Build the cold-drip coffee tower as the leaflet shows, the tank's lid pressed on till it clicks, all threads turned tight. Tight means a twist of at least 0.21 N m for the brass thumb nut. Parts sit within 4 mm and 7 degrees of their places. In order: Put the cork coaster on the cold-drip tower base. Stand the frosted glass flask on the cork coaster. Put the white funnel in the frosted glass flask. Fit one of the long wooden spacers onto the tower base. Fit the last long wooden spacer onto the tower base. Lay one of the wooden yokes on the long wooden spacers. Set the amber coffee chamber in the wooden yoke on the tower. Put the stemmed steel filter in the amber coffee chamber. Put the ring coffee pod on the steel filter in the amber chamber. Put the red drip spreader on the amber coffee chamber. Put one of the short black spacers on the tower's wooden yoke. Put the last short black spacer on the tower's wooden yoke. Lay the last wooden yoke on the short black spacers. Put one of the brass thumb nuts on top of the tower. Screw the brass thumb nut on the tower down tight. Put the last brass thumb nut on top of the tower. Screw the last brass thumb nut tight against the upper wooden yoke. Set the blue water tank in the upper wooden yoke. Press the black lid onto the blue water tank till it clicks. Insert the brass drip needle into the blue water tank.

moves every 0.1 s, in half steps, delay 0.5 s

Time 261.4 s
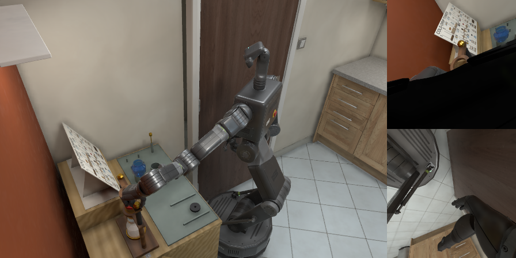C536 R585831641591542492467580550096t515488623i521606624m504606625r487607622l472604602e624775635 L438733441500600500591500459023t517472624i523435625m506435625r490458556l478459551e488719489

L500500503499374498500m500499500
L498498504499374498500t499500500m500498500r500500502l501500502
L498498504500374500500
L498498504499374498500t498495500i500503500m500504500r500501508l501501507
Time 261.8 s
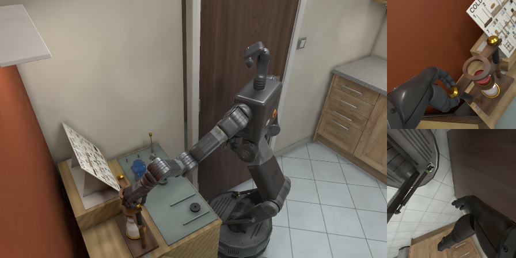C536 R585831641591542492467580550096t515488623i521606624m504606625r487607622l472604602e624774635 L438733441500600500596500529028t517475624i523433625m506433625r490459557l478460552e486731501

L500498503499374498500e455430523
L500496503499424498500i500503500e460440531
L498494504499514498500t501495499i501500500m500500499
L500498503499588498500t502488497i500503499m500504498r500500498l500499498
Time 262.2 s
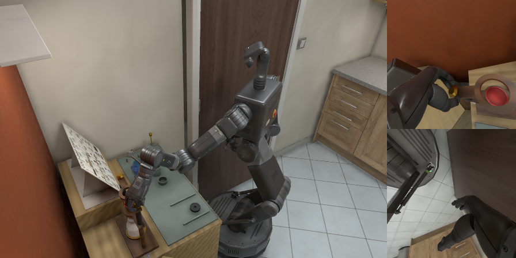C536 R585831641591542492467580550096t515488623i521606624m504606625r487607622l472604602e625774635 L438733441500600501543500590029t517475624i523432625m506432625r490459558l478460553e483735511

L501496502498620501500t503484495i499506498m499507497r500500497l501500497
L503496500498624501500t501483495i499507498m499508497r500500497l501500497
L501496502498624501500t500482494i499507498m500509497r500500497l501500497
L501496502498624501500r500500497
